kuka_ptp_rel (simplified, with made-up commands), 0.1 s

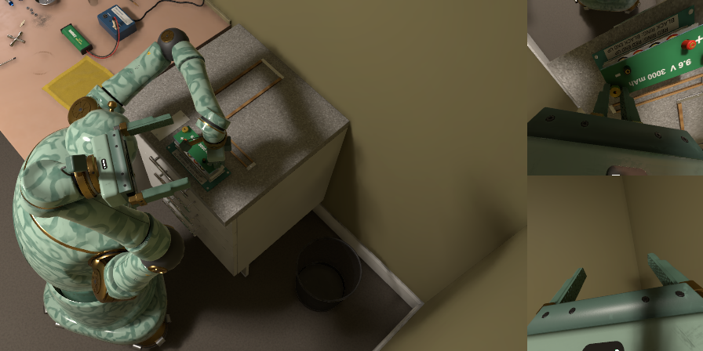R joints 169 11 -17 70 100 -165 -89, 349 -234 745, 99 3 10, 3 -100 -2, 110. L joints 131 29 -93 115 -106 107 -138, 468 83 88, 1 0 -100, 16 99 0, 19. Torso joints 124. Base. Camera 349 -674 1508, 15 42 -89, 96 -26 4

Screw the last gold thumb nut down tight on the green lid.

L: PTP_REL {A1 -0.07, A2 -0.13, A3 -0.09, A4 0.03, A5 -0.23, A6 0.09, A7 1.05}
L: GRIP(33.9)
